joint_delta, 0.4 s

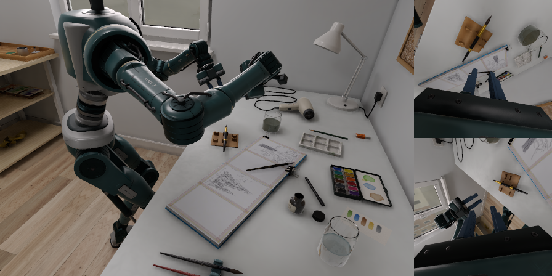R joints 51 76 -43 106 -54 70 30, 434 -255 1036, 15 77 -62, -5 -62 -78, 34. L joints 47 9 -52 107 -135 89 148, 443 -79 938, 28 -50 -82, 93 -9 37, 26. Torso joints 378. Base. Camera -29 -988 1368, 36 77 -53, 92 -40 3

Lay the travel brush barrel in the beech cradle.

done
